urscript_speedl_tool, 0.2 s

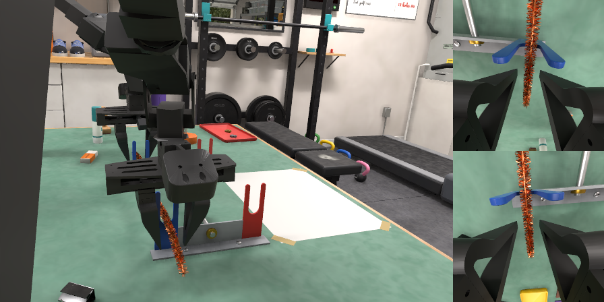R -53 250 426, 4 100 1, 94 -4 33, 30. L -168 249 737, 0 100 6, -93 2 -36, 30. Camera 291, 2 29 96, 100 -6 0

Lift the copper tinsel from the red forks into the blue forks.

speedl(in_tool([-0.011, -0.004, 0.001, 0.03, -0.05, 0.00]), a=5) # right
rq_move(92) # right
speedl(in_tool([-0.007, 0.009, 0.000, -0.04, -0.04, 0.01]), a=5) # left
rq_move(98) # left
